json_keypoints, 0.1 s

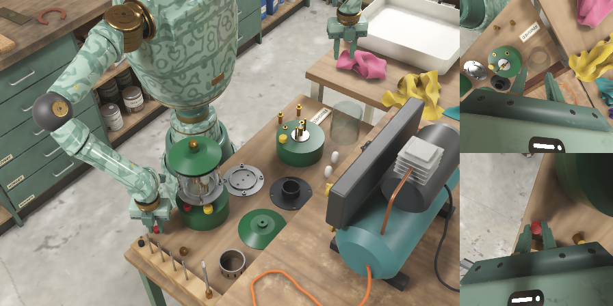R 283 -457 28, 0 0 -100, 82 57 0, 21. L 461 242 309, 0 0 -100, 76 65 1, 36. Base. Camera 1049 -919 1209, -48 50 -72, 77 64 -6
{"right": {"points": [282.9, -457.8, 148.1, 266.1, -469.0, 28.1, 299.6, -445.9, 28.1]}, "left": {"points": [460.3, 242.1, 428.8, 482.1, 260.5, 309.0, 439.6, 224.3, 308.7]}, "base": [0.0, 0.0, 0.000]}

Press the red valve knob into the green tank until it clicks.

{"right": {"points": [283.3, -457.9, 197.1, 274.9, -463.2, 77.1, 291.6, -451.8, 77.1]}, "left": {"points": [459.7, 242.3, 429.1, 481.6, 260.7, 309.2, 439.1, 224.4, 308.9]}, "base": [0.1, -0.1, 0.000]}
